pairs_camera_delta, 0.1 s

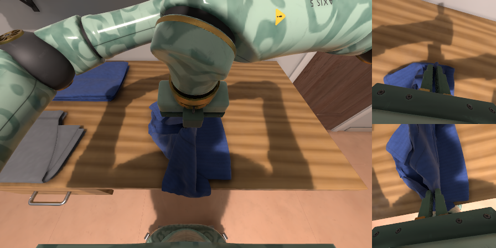R 11 -7 322, 0 36 93, 100 1 0, 7. L 14 -204 468, 0 8 100, 100 1 0, 8. Base. Head 0 54. Camera 1193, 0 -58 -81

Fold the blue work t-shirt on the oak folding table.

R: position x=+0 y=+0 z=+0 grip=+1 | L: position x=+0 y=+0 z=+0 grip=-3 | base forward=+0 left=-3 turn_left=+0.0 | head pan=+0.0 tilt=-0.1
